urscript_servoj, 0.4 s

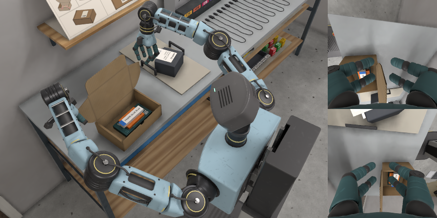R joints 114 26 -102 44 -64 101 24, 601 -226 197, 1 18 -98, -100 6 0, 27, tips 19 -22 131, 19 22 131, -19 22 131, -19 -22 131. L joints 115 27 -107 52 -64 86 22, 629 198 175, 16 -18 -97, 98 -3 17, 28, tips 19 22 109, 19 -22 109, -19 -22 109, -19 22 109. Torso joints 542. Base. Camera -98 549 1122, 39 -49 -78, -81 -58 -3
servoj([1.9944, 0.4469, -1.7837, 0.7646, -1.1187, 1.7565, 0.4116]) # right
rq_move(192) # right
set_thumb([0.019, -0.022, 0.131]) # right
set_index([0.019, 0.022, 0.131]) # right
set_middle([-0.019, 0.022, 0.131]) # right
set_ring([-0.019, -0.022, 0.131]) # right
servoj([2.0058, 0.4679, -1.8647, 0.9150, -1.1138, 1.5081, 0.3820]) # left
rq_move(191) # left
set_thumb([0.019, 0.022, 0.109]) # left
set_index([0.019, -0.022, 0.109]) # left
set_middle([-0.019, -0.022, 0.109]) # left
set_ring([-0.019, 0.022, 0.109]) # left
set_torso([0.542])
set_base([0.000, 0.000, 0.0000])

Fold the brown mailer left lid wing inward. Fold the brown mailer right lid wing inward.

servoj([1.9764, 0.3696, -1.7697, 0.7703, -1.1103, 1.7232, 0.4908]) # right
rq_move(214) # right
set_thumb([0.019, -0.017, 0.131]) # right
set_index([0.019, 0.018, 0.131]) # right
set_middle([-0.019, 0.017, 0.131]) # right
set_ring([-0.019, -0.018, 0.131]) # right
servoj([1.9963, 0.4056, -1.8558, 0.9501, -1.1163, 1.4742, 0.4737]) # left
rq_move(215) # left
set_thumb([0.019, 0.017, 0.109]) # left
set_index([0.019, -0.017, 0.109]) # left
set_middle([-0.019, -0.017, 0.109]) # left
set_ring([-0.019, 0.017, 0.109]) # left
set_base([0.000, 0.000, -0.0002])
